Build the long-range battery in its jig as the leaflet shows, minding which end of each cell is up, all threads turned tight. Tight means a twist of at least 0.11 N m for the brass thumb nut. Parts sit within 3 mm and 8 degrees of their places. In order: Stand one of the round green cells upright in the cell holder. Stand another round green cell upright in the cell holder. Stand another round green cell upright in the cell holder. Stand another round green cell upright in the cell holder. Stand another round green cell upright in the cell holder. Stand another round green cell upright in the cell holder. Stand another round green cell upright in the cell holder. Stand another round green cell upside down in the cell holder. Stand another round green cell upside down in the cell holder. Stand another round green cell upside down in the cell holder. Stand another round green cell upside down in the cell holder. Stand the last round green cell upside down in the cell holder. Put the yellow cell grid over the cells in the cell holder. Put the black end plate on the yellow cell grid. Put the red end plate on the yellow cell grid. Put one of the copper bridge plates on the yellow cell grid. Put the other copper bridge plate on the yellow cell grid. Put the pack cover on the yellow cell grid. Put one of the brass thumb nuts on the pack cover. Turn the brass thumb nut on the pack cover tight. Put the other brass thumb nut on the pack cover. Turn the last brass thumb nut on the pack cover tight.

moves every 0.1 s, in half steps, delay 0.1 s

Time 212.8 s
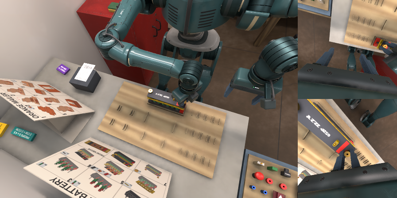C564 R525649315499600500580501560018e457590348 L569623304501600500408501540080e641561323

R500500500500566500500
R500500500500594500500
R500500500500612500500
R500500500501622502500
R500500500501624502500
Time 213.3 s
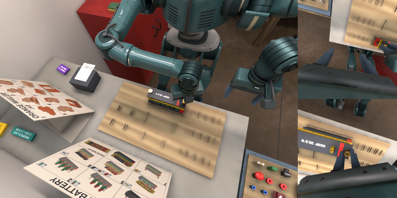C564 R525649315499600500599501490018e457591348 L569623304501600500408501540080e641561323

R500500500500622500500
R500500500500624500500e499516503
R500500500500622500500
R500500500500622500500
R500500500501624502500
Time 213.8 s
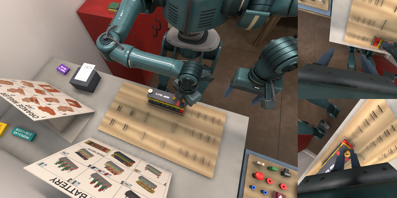C564 R525649315499600500535500406018e457594349 L569623304501600500408501540080e641560322

R500500500501624502500
R500500500501624502500
R500500500498622501500
R500500500498622501500
R500500500500624500500
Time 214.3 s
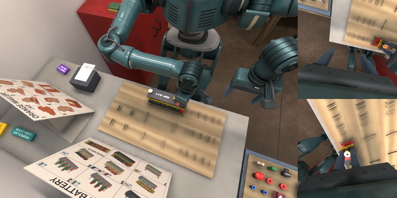C564 R525649315499600500431499428018e457596349 L569623304501600500408501540080e641560322

R500500500501624502500
R500500500501624502500
R500500500500624500500
R500500500500620500500
R500500500500606500506
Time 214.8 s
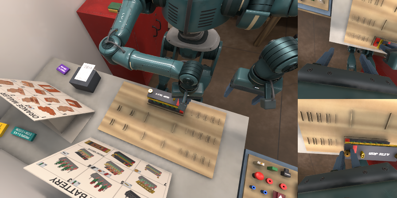C564 R525649315499600500405499531020e457599349 L569623304501600500408501540080e641560322

R500502500501584502500
R501502502501548502506
R501500502500518500500
R500500500500504500500
hold
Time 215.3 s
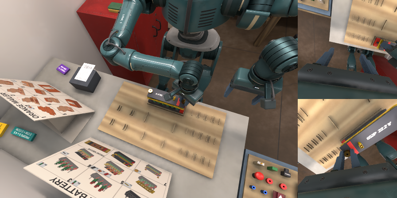C564 R525649315499600500431499573019e458600349 L569623304501600500408501540080e641560322

hold
hold
R498500501500544500500
R498500501500582500500
R498500501501566502500
R500502500501526502506
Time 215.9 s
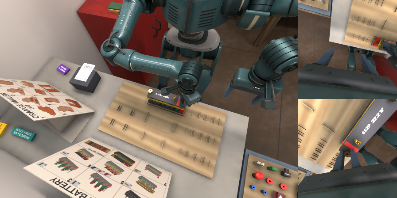C564 R525649315499600500464500593019e458601350 L569623304501600500408501540080e641560322

R501502502500504500506
R501500502500500500500
hold
R500500500500500500506
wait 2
R500502500500520500500
R500502500500538500500
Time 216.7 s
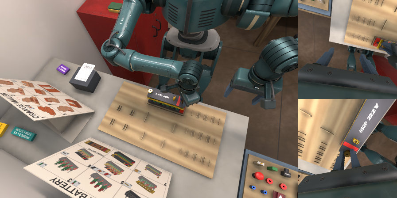C564 R525649315499600500467500594019e458601350 L569623304501600500408501540080e641560322

R500500500500530500500
R500500500500512500500
R500500500500502500506
hold
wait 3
R500500500500538500500
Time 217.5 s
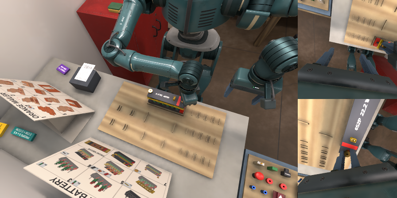C564 R525649315499600500484500599018e458602350 L569623304501600500408501540080e641560322

R500500500500568500500
R500500500500554500500
hold
hold
hold
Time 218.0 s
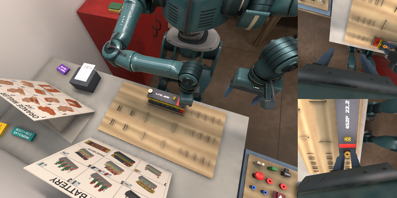C564 R525649315499600500517500599018e458603350 L569623304501600500408501540080e641560322

R500500500500500500510
R500500500500500500508
hold
hold
R498490501
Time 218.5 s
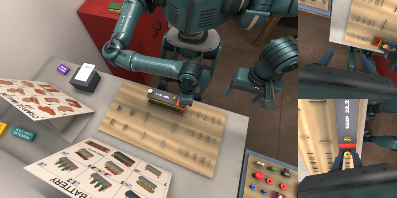C564 R525649315499600500517500599026e458603350 L569623304501600500408501540080e641560322

R497472503
R476456511
R441448526
R410452538e410466538
R389464547e396452552
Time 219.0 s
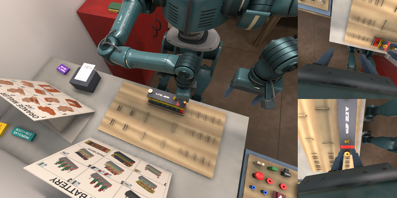C564 R517640319499600500517501599026e447598354 L569623304501600500408501540080e641561322

R382476550e390458573
R378484552e399472584
R377490552502500499540
R377494552502500499540
R383494552502500499540
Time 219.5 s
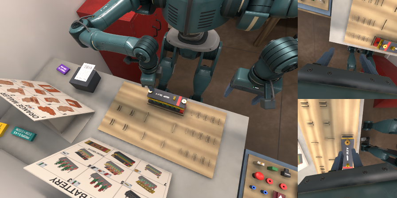C564 R485635331500600500517500599033e421592377 L569623304501600500408501540080e641562323

R387498552501500502540
R405500542501500502534
R432500528
R460500518
hold
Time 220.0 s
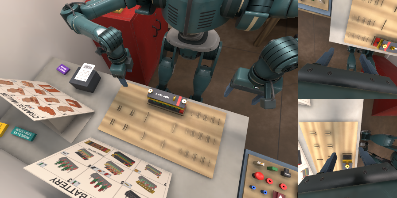C564 R461634342500600500517500599078e411591398 L569623305501600500408501540080e641562323

R496502502
hold
hold
hold
hold
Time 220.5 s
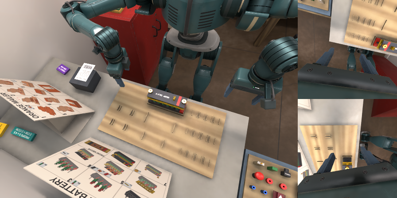C564 R460634342500600500517500599080e411591399 L569623304501600500408501540080e641562323

hold
hold
hold
hold
hold
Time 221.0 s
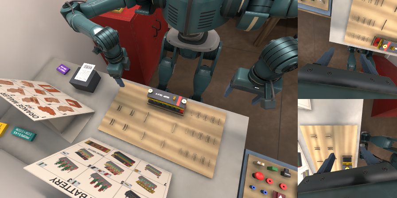C564 R460634342500600500517500599080e411591399 L569623304501600500408501540080e641561323

done
